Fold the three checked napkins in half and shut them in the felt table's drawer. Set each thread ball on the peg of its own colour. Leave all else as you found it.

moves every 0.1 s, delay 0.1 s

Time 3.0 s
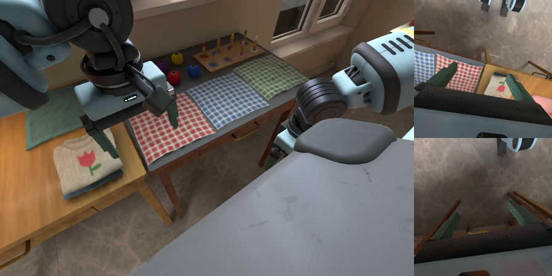C553 R552617318501600500419500442110e614516313 L467571303500600501419500441110e410525252 E465553

hold
B500499500
B500495499
B501490499
B501486499
B501482498
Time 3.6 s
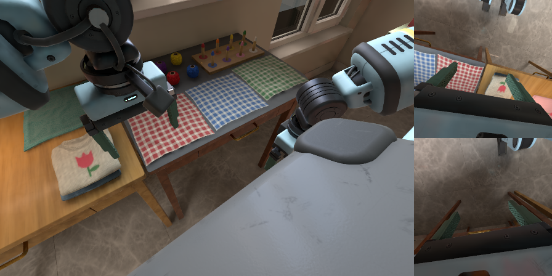C553 R558616319501600500419501442110e620515314 L473570304500600501419500442110e416524254 E465553

B502478497
B502474497
B502470497
B503468496
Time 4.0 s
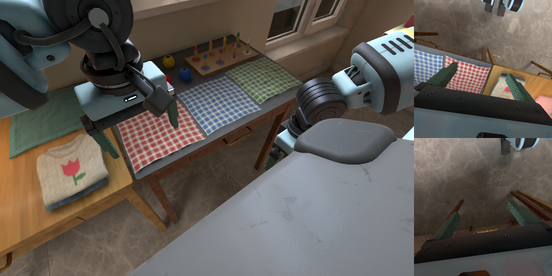C553 R558616317501600500418501443110e621515312 L473570303500600501418500443110e416524255 E465553

B503466496
B503465496
B502464496
B502463496
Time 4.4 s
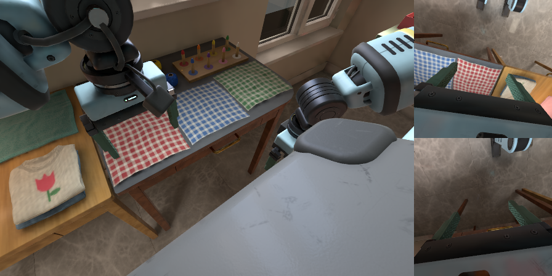C554 R559617318501600500419500442110e623517313 L474572303500600501419500442110e418525254 E465553

B503464496
B503465496
B503466496
B502468496
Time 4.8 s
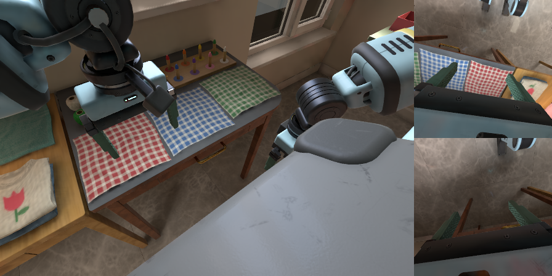C553 R558613317501600500418500443110e621512312 L473567303500600501418500443110e416521254 E465553

B502471496
B502474497
B502477498
B501481498
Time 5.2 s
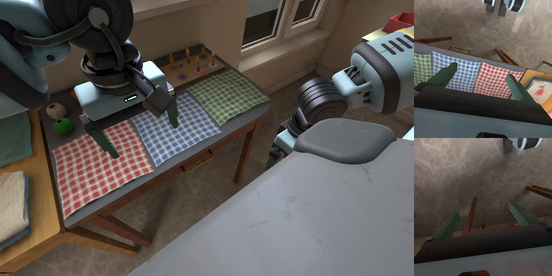C553 R561614321500600500418500443110e624514316 L476569307500600501418500443110e418522258 E465553

B501485498
B501490499
B501495500
hold
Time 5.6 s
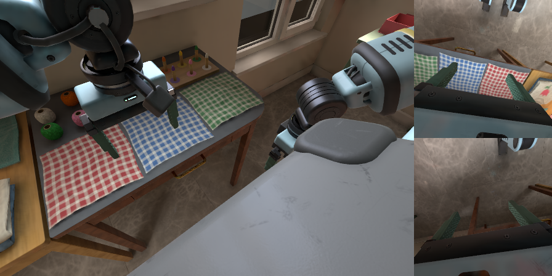C553 R558617316500600500418500442110e619516310 L473571301500600501418500442110e415525251 E465553

hold
hold
hold
hold
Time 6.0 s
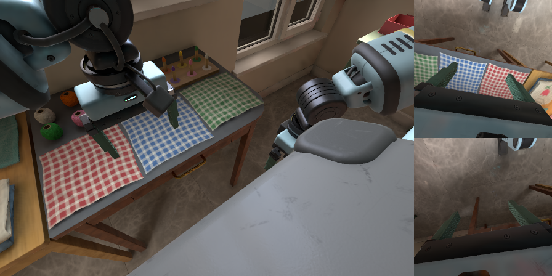C554 R558621317501600500419500442110e620520312 L473575302500600501419500441110e416529251 E465553

hold
R500501501500499500500
R499504502501497501500
R498506503502495502500e505511499
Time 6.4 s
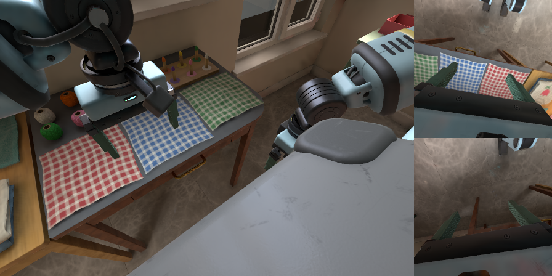C554 R558622318500600501420500440110e620521312 L473575302500600501419500441110e416529251 E465553

R497509505503492502500e506516500
R496512506504490502500e506519501
R495514507505488503500e508523499
R493516507507487504500e510527497
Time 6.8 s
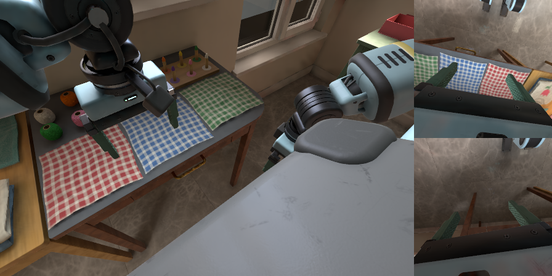C554 R556627320496600506430501429110e623530312 L473575302500600501419500441110e416529251 E465553

R492518507508485504500e508530497
R490519507509483503500e507534497
R487520507510482503500e507538495
R485521507511482503500
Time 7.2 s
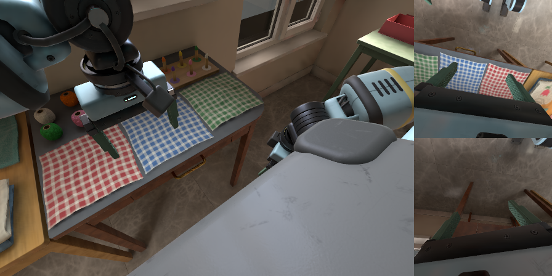C554 R552635323488598517450509414110e626545310 L473575302500600501419500441110e416529251 E465553

R482521505512481503500
R480520503513481503500
R478519502515481502500e499542489
R475517500516481501500e495545487
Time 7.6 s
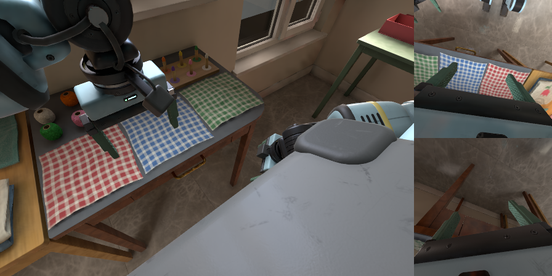C554 R543644324477592531477525406110e627564305 L473575302500600501419500441110e416529251 E465553

R472514499516482501500
R471512497517483501500
R469508495518483500500e489543481
R468505493518485500500e487542479
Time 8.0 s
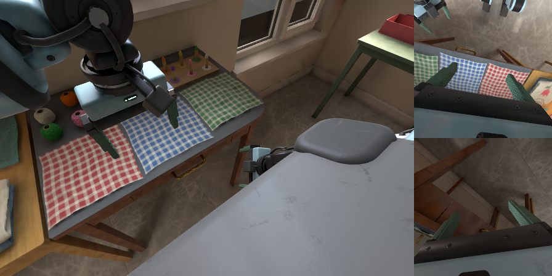C554 R530650323466582545502549413110e623584298 L473575302500600501419500441110e416529251 E465553

R469502492517487500500e485538480
R469499491517488499500e484534480
R470496491517489498500e483532480
R471493491516491499500e483528480
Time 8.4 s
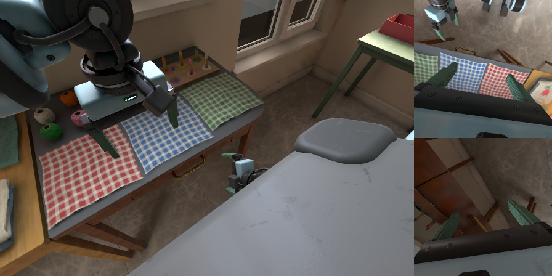C554 R516650319457570557518569430110e616600289 L473575302500600501419500441110e416529251 E465553

R474491491515492499500e483524482
R476490490514494499500e484521483
R479490491512495499500e485519485
R482490493510496499500e487515487
